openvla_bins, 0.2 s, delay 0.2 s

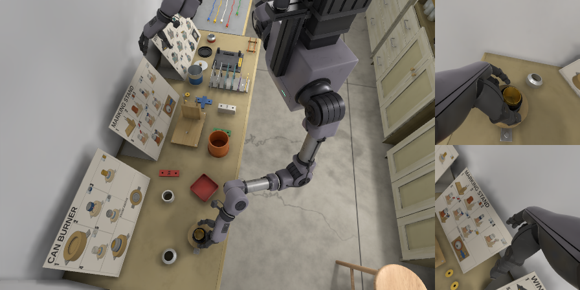R -271 -430 1096, -2 48 88, -95 26 -16, 96, tips 15 -12 123, 26 105 124, 5 106 125, -16 106 122, -40 102 103. L -68 368 1002, -73 33 60, -9 -92 39, 47, tips 15 -4 124, 24 -88 125, 5 -43 74, -11 -40 66, -27 -38 59. Base. Camera 1108, 2 -48 -88

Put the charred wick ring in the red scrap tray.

128 128 128 128 128 128 255 128 128 128 128 128 128 128 128 128 128 128 128 128 128 128 128 128 128 128 128 128 108 127 140 128 129 113 130 128 128 130 128 128 130 128 128 130 128 128 128
